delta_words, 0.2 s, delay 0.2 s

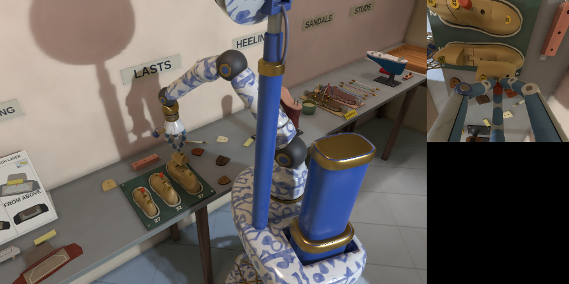R -192 766 1012, 3 100 3, -21 -2 98, 11, tips 0 -13 146, 11 6 146, -13 7 146. Base. Camera 922, -3 59 80, 100 5 0

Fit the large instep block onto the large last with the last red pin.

R left 13 down 10 near 41 cw 2 open 6t498521487i470486477m530484476 B500500500
